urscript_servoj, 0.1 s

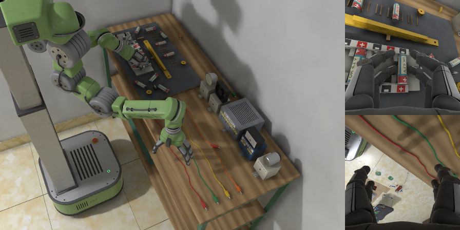R joints 52 -14 66 66 116 147 118, 331 -540 92, 1 -11 -99, 63 -77 9, 126, tips 18 -74 147, 18 74 147, -18 74 147, -18 -74 147. L joints -25 -53 61 92 154 64 -73, 465 52 50, 70 -19 -69, 1 -96 27, 29, tips 18 22 147, 18 -23 147, -18 -17 144, -18 18 144. Torso joints 735. Base. Camera -49 -1109 1206, 33 52 -78, 88 -47 6
servoj([0.8993, -0.2498, 1.1513, 1.1534, 2.0310, 2.5688, 2.0567]) # right
rq_move(0) # right
set_thumb([0.018, -0.074, 0.147]) # right
set_index([0.018, 0.074, 0.147]) # right
set_middle([-0.018, 0.074, 0.147]) # right
set_ring([-0.018, -0.074, 0.147]) # right
servoj([-0.4338, -0.9252, 1.0617, 1.6044, 2.6897, 1.1095, -1.2771]) # left
rq_move(196) # left
set_thumb([0.018, 0.022, 0.147]) # left
set_index([0.018, -0.023, 0.147]) # left
set_middle([-0.018, -0.017, 0.144]) # left
set_ring([-0.018, 0.018, 0.144]) # left
set_torso([0.735])
set_base([0.000, 0.000, 0.0000])

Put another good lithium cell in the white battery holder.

servoj([-0.4313, -0.9274, 1.0644, 1.6079, 2.6909, 1.1126, -1.2800]) # left
set_index([0.018, -0.023, 0.146]) # left
set_middle([-0.018, -0.024, 0.147]) # left
set_ring([-0.018, 0.023, 0.146]) # left
set_base([0.000, 0.000, -0.0001])
